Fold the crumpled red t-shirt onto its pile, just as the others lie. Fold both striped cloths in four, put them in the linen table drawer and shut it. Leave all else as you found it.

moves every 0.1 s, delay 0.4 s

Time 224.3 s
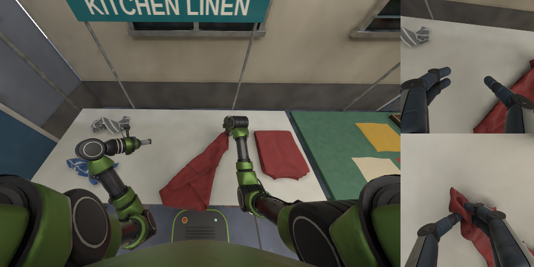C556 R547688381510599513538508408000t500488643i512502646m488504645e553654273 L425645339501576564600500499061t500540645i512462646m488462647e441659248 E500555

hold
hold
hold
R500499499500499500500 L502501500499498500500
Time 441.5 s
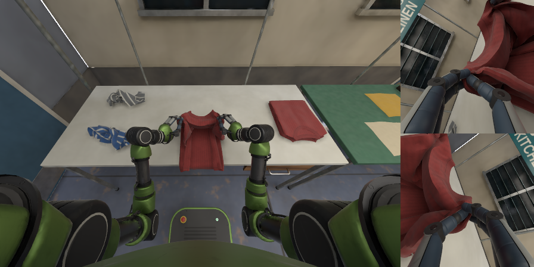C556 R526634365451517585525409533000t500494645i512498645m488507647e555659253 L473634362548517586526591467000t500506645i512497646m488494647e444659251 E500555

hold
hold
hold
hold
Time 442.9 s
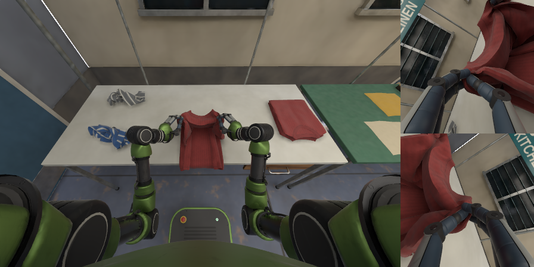C556 R526634367451517585525409533000t500494645i512498645m488507647e555659255 L473634364548517586526591467000t500506645i512497646m488494647e444659252 E500555

R501499516 L500500516 B486500501
R501499517 L500499517 B485500500
R501499518 L501499519 B485501500
R501499520 L501499520 B484501500
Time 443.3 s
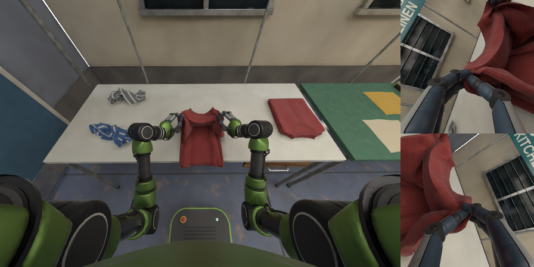C556 R526634371451517585525409533000t500494645i512498645m488507647e555658258 L473634368548517586526591467000t500506645i512497646m488494647e444659256 E500555

R500499521 L501499521 B484500500
R500499521500501500500 L501500521 B483500500
R501499521 L502499521 B483500501
R501499521 L501499521 B483500501
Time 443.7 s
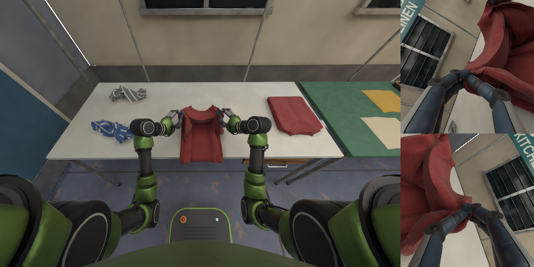C556 R526635376451517585525409533000t500494645i512498645m488507647e555657263 L473634374548517586526591467000t500506645i512497646m488494647e443658261 E500555

R501499521 L500498521 B483500500
R501499521 L501499522500501500500 B483500500
R501499521 L501499521 B484500500
R502499520 L501499521 B485500500
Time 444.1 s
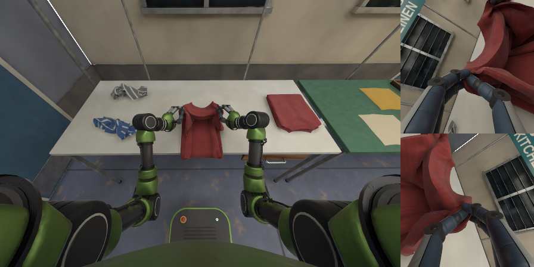C556 R527635383451517585526409533000t500494645i512498645m488507647e555656269 L474634381548518586526591467000t500506645i512497646m488494647e443657267 E500555

R502499520 L501499520 B485500500
R501499519 L501499519 B485500501
R501499517 L501499517 B486500501
R501499515 L501499516 B487500500
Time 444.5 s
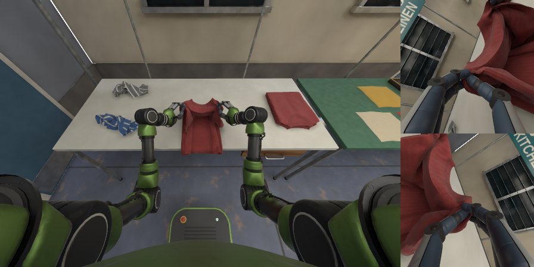C556 R527634390451517586526409533000t500494645i512498645m488507647e556654275 L474634388548517586526591467000t500506645i512497646m488494647e444655273 E500555

R501499515 L501499515 B488500500
R501500514 L501499514 B490501500
R501499512 L500499512 B491501500
R500499510 L500500511 B492500500
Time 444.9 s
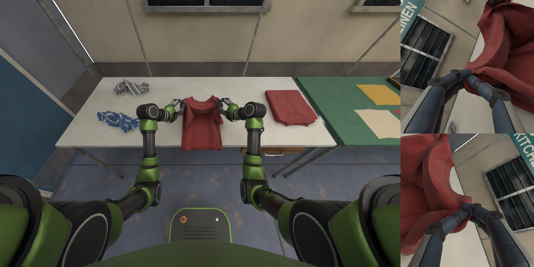C556 R527634396451517586526409533000t500494645i512498645m488507647e556652280 L475634394549518586526591467000t500506645i512497646m488494647e444653278 E500555

R500499508 L500500508 B494500500
R501499506 L501498506 B495500500
R500499505 L500499505
B498500500
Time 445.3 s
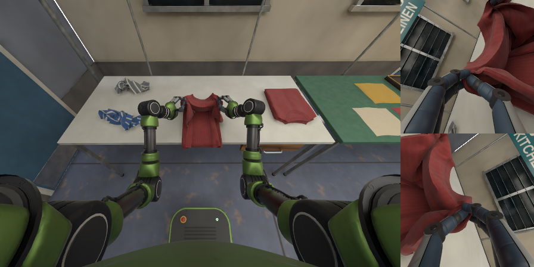C556 R528634401451517586526409533000t500494645i512498645m488507647e556650284 L475634399549518586526591467000t500506645i512497646m488494647e443651282 E500555

R500499501 L500499501
hold
hold
hold
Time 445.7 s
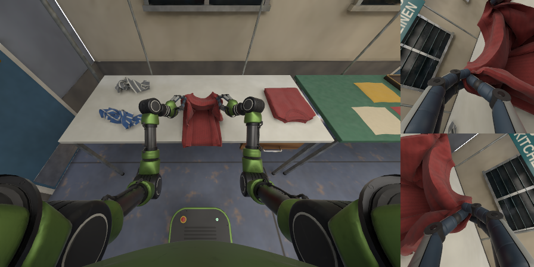C556 R528634404451517586526409533000t500494645i512498645m488507647e556649286 L475634402549518586526591467000t500506645i512497646m488494647e444650284 E500555

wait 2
R500499498502500500500 L500499498502500500500
R500499498504499500500 L499499498504501500500
R500499496507498499500 L499499496507502501500
R500498495510497499500 L499499495510502502500
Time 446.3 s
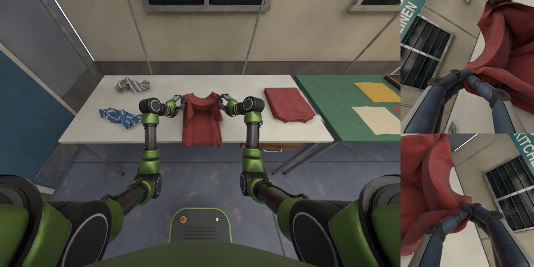C556 R528634404451517586526409533000t500494645i512498645m488507647e556649286 L475634402549518586526591467000t500506645i512497646m488494647e444650284 E500555

R500498494513497498500 L499499494513503502500
R500498493516497498500 L499499493516503502500
R500499493518496498500 L499499493518504502500
R500498493519496498500 L498498493519504502500
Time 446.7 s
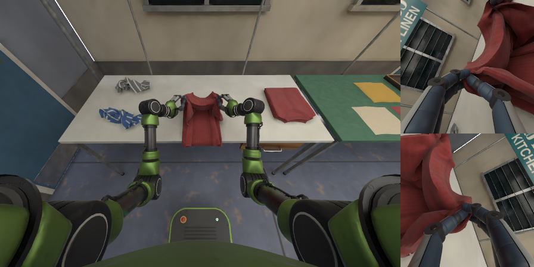C556 R528634404450514586525408529000t500494645i512498645m488507647e556650285 L475634402549514586525592470000t500506645i512497646m488494647e443650283 E500555

R500498493519496498500 L498498493519504502500
R499498493518496498500 L498498493519504502500
R500498493518496498500 L499499492518504503500
R500498492518496498500 L499498492518504503500
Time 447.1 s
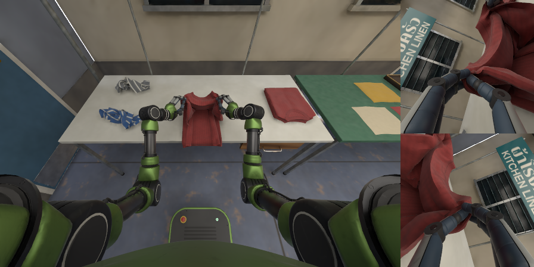C556 R528634402447500585522404514000t500494645i512498645m488507647e556652279 L475634400552501585522596485000t500506645i512497646m488494647e443653278 E500555

R500499493519496498500 L499499493518504502500
R500499493519496498500 L498498493519504502500
R500499493519496498500 L498499493519504502500
R500498493519496498500 L498499493519504502500
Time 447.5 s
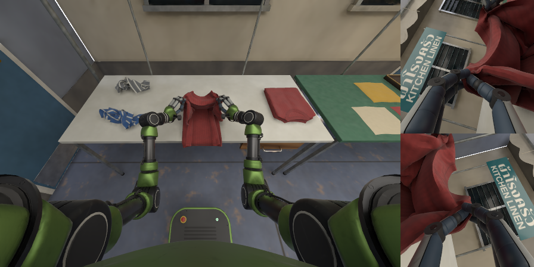C556 R527633400443485581520402496000t500494645i512498645m488507647e557654274 L474633398557485581520598504000t500506645i512497646m488494647e443655272 E500555

R500499493518497498500 L499500494519503502500
R500500493518497498500 L500500494519503502500
R500501494519498498500 L500501494519502502500
R500502494519498499500 L500501493519502502500
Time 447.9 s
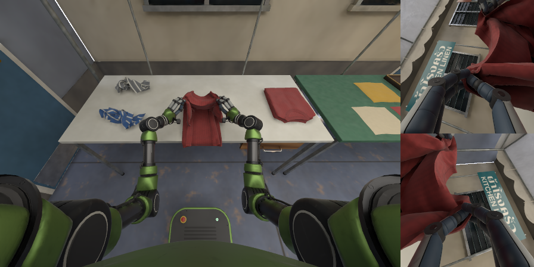C556 R527632398439471573518404477000t500494645i512498645m488507647e557655270 L474632396561471574518596523000t500506645i512497646m488494647e442656268 E500555

R500502494519498499500 L499502493519502501500
R500502494519498499500 L499502494519502501500
R501502494519499499500 L499502494519501501500
R501502494519499499500 L499502494519501502500
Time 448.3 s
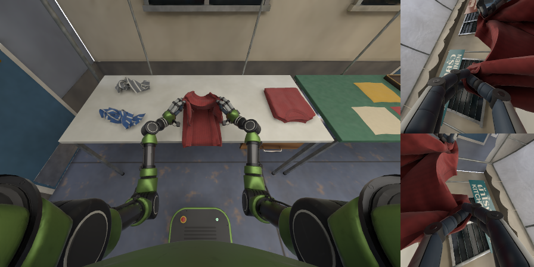C556 R527632396436458564517411459000t500494645i512498645m488507647e557656269 L474632394564458564517589542000t500506645i512497646m488494647e442657266 E500555

R501503494519499499500 L499502494519501502500
R500503494519499499500 L500502494519501502500
R500503494519499498500 L500502494519501501500
R501502494519499498500 L500503494519501501500
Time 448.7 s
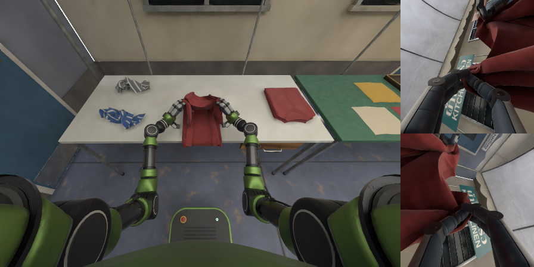C556 R527633394434447553517421441000t500494645i512498645m488507647e557656269 L474633392566447553517579559000t500506645i512497646m488494647e442657266 E500555

R501501494519499498500 L499502494519501501500
R501501494519499499500 L499502494519501502500
R500501494518499499500 L499501494518501502500
R500501495516499499500 L500501495516501501500
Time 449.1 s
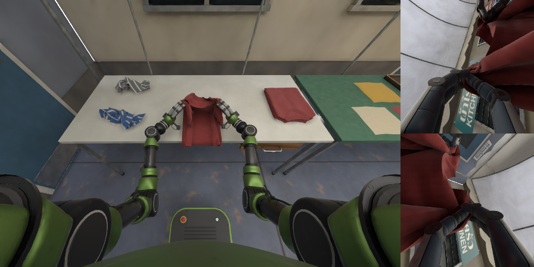C556 R527634392432438540517434427000t500494645i512498645m488507647e558655271 L474634390567438541516566573000t500506645i512497646m488494647e442656268 E500555

R500501496513499499500 L500500496513501501500
R500500497509499499500 L500500497509501500500
hold
R500499498 L500500498503500500500
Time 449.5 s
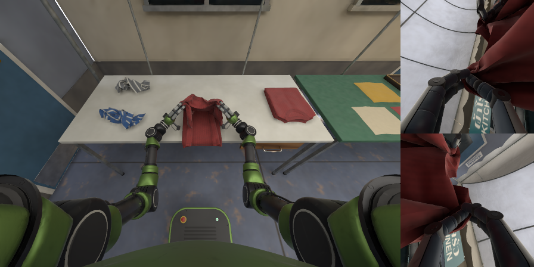C556 R527634391431432526517450415000t500494645i512498645m488507647e558654275 L474634388569433527516550585000t500506645i512497646m488494647e441655272 E500555

R500499498501500500500
hold
hold
L500499499
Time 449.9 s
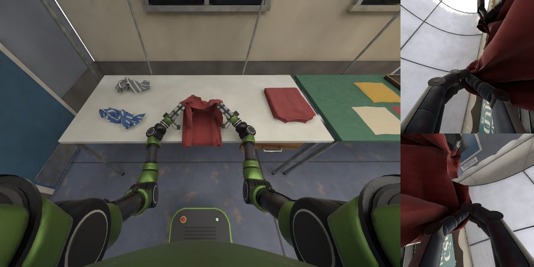C556 R527634390430431519518458411000t500494645i512498645m488507647e559652278 L474634388569431520517542589000t500506645i512497646m488494647e441654275 E500555

hold
hold
hold
R501499498501500500500 L499499498501500500500
R501499497503500500500 L499499497502500500500
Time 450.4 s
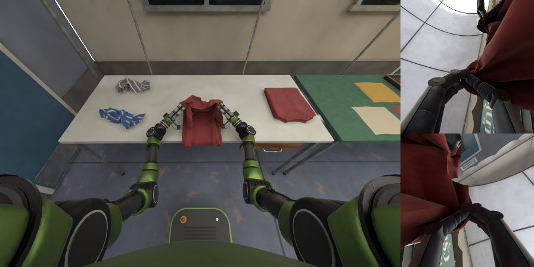C556 R527634390430431519518458411000t500494645i512498645m488507647e559652278 L474635388569430519517541589000t500506645i512497646m488494647e441654276 E500555

R503499496506500500500 L497499495505500500500
R504499494508500500500 L496499494508500500500
R506499492510500500500 L494499492511500500500
R506500491512500500500 L494499491512500500500
R506499491512500500500 L493499491512500500500
R506499491511500501500 L494499491511500500500
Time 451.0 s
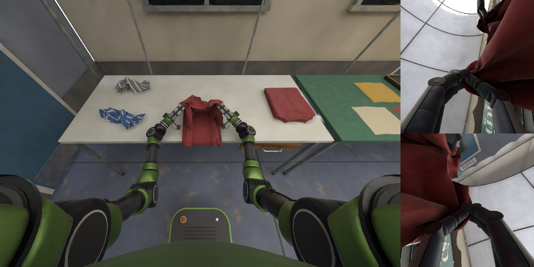C556 R527634389430430517518461410000t500494645i512498645m488507647e559652279 L473635387569430518517540590000t500506645i512497646m488494647e440654276 E500555

R505499493509500500500 L495499493509500500500
R504499494507500500500 L497499494507500500500
hold
hold
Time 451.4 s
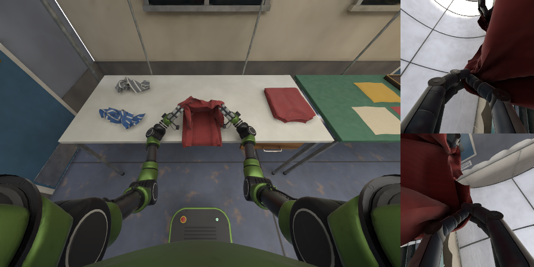C556 R529635387430429509518471406000t500494645i512498645m488507647e560651281 L472635385569429510517529594000t500506645i512497646m488494647e440653278 E500555

hold
hold
hold
hold
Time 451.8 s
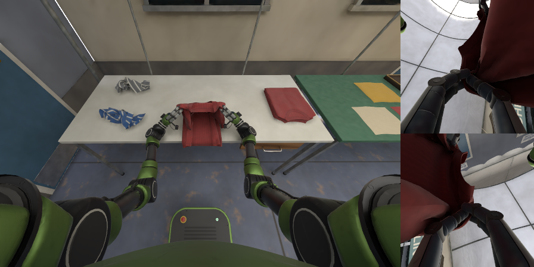C556 R531635385430428503518479404000t500494645i512498645m488507647e560650283 L470635383569428504517521596000t500506645i512497646m488494647e439652280 E500555

hold
hold
hold
hold
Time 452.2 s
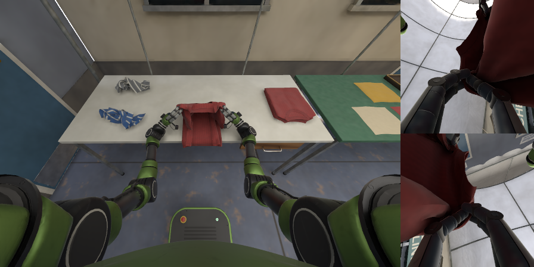C556 R531635385430428502518480404000t500494645i512498645m488507647e560650283 L470635383569428503517520596000t500506645i512497646m488494647e439652280 E500555

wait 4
R498499499
R495499499
R491499499 L501499499
R487499499
R482499499 L502499499
R479499498 L503499499
R477499498 L503499499
R477499498 L503499499
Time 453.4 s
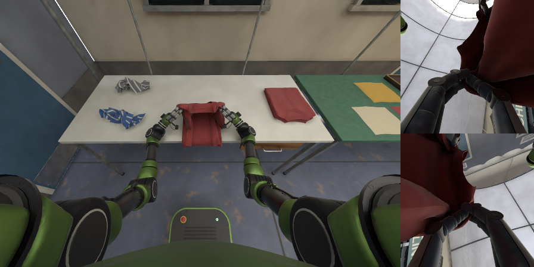C556 R530635385430428502518480404000t500494645i512498645m488507647e560650283 L470635383569428503517520596000t500506645i512497646m488494647e439652280 E500555

R478499499 L503499498
R481499499
R485499499 L502499499
R490499499
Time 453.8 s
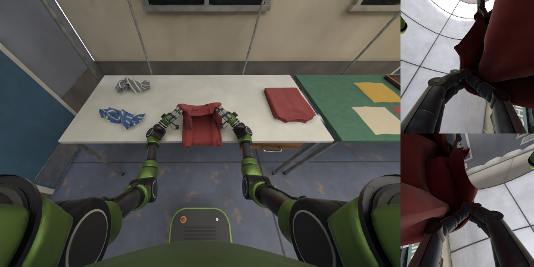C556 R524635385430428502518480404000t500494645i512498645m488507647e558651282 L471635383569428503517520596000t500506645i512497646m488494647e440652280 E500555

R494499499 L501499499
hold
hold
hold
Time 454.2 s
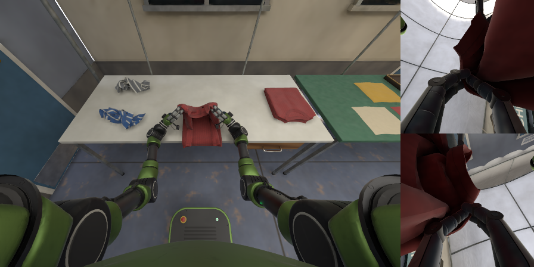C556 R517635385430428502518480404000t500494645i512498645m488507647e556651282 L472635382569428503517520596000t500506645i512497646m488494647e440652280 E500555

hold
hold
R499498500499500500500 L500498500499500500500
R497497500 L499497501498500500500
R493495502497500500500 L498495502497500500500
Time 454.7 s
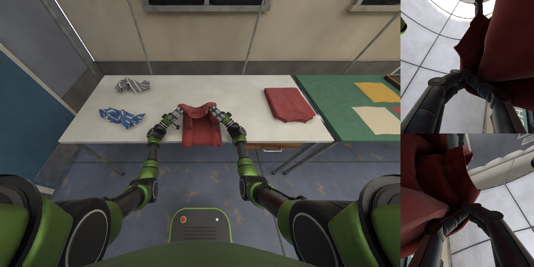C556 R516635385430428502518480404000t500494645i512498645m488507647e555651282 L472635383569428503517520596000t500506645i512497646m488494647e440652280 E500555

R490493503495500500500 L497493503495500500500
R488491505493500500500 L496491505493500500500
R486490506492500500500 L496490506492500500500
R485490506491500500500 L496490506491500500500
R485492505491500500500 L496492505491500500500
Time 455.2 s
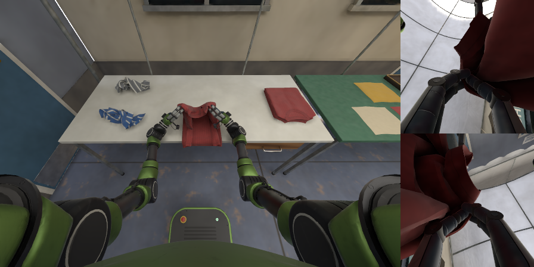C556 R514634385430428504518478404000t500494645i512498645m488507647e555651282 L472634383569428505517523596000t500506645i512497646m488494647e440652279 E500555

R488496502491501500500 L497496502491500500500
R491500499492501500500 L499501499492500500500
R495507494493500500500 L501506494493500500500
R498511490493500500500 L502511491494500500500
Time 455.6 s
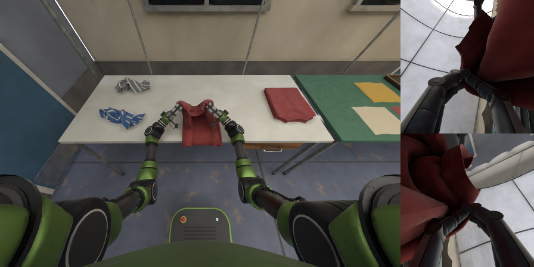C556 R510631388430429510518469407000t500494645i512498645m488507647e554652280 L471631385569429511517531594000t500506645i512497646m488494647e440653278 E500555

R500515488493500500500 L502515488494500500500
R501516487494500500500 L502516487494500500500
R502517486493500500500 L502517486493500500500
R503517487493500500500 L503517486492500500500
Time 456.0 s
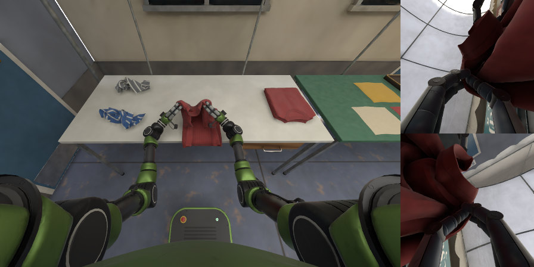C556 R507632388430430516518461410000t500494645i512498645m488507647e553653277 L470632386569430517517539590000t500506645i512497646m488494647e440654275 E500555

R504517487491500500500 L503517486491500500500
R505517487491500500500 L503517487491500500500
R506517487490500500500 L503517487490500500500
R506517487490500500500 L502516487490500500500
